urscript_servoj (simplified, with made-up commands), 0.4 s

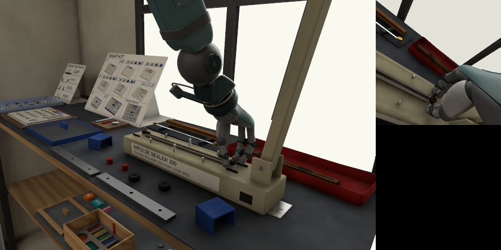R joints 104 41 110 -8 0, -61 -557 76, 0 0 -100, -24 -97 0, 24, tips 15 27 125, 24 66 126, 6 66 125. Torso joints 700. Base. Camera -344 -83 310, 63 -72 -28, -74 -67 3
servoj([1.8105, 0.7145, 1.9160, -0.1333, -0.0010])
rq_move(191)
set_thumb([0.015, 0.027, 0.125])
set_index([0.024, 0.066, 0.126])
set_middle([0.006, 0.066, 0.125])
set_torso([0.700])
set_base([0.000, 0.000, 0.0000])

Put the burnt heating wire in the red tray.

servoj([1.8102, 0.7196, 1.9151, -0.1379, -0.0006])
rq_move(223)
set_thumb([0.015, 0.034, 0.125])
set_index([0.024, 0.060, 0.125])
set_middle([0.006, 0.061, 0.125])
